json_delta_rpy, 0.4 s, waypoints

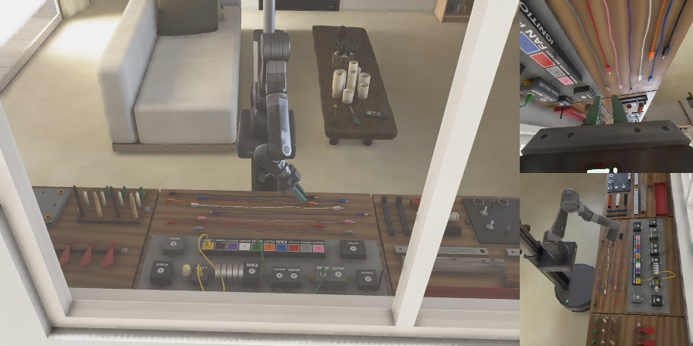R 551 141 155, 11 61 -79, -98 17 0, 19. Base. Camera 1991 12 1422, -78 -2 -63, -3 100 0

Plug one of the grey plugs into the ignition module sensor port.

{"arm": {"position": {"x": 28.2, "y": 105.6, "z": -80.3}, "rotation": {"roll": 15.6, "pitch": -2.6, "yaw": 7.0}}}
